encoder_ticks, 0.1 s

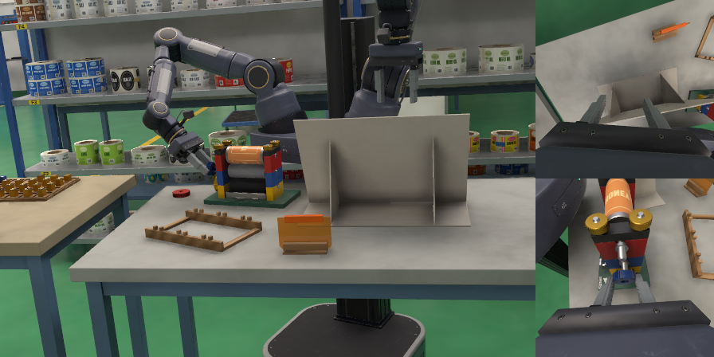R joints 76 51 52 112 -25 54 -108, 332 -252 93, -9 70 -71, 99 13 0, 37. L joints 8 12 -7 90 -19 74 -10, 427 372 323, 0 0 -100, -1 -100 0, 66. Torso joints 595. Base. Camera 1878 925 565, -82 -51 -26, -51 85 -8
2910,2629,2640,3321,1769,2657,816,37,2134,2184,1971,3072,1835,2889,1935,66,595,0,0,2048

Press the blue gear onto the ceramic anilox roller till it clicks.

2908,2631,2637,3324,1766,2652,818,1,2134,2184,1971,3072,1835,2889,1935,66,595,0,0,2048
